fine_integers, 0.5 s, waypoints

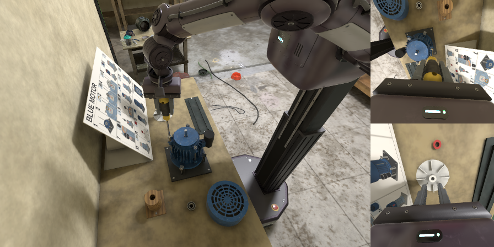R 537 -334 84, 0 0 -100, -100 0 0, 26. L 539 0 359, 2 1 -100, 96 -26 1, 33. Base. Camera 570 475 821, -13 -65 -75, -97 23 -3
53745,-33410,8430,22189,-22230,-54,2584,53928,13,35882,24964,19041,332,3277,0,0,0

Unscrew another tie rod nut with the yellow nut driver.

53740,-33433,8439,22184,-22232,-36,2584,53420,-123,35730,10007,29856,340,0,5,-4,3
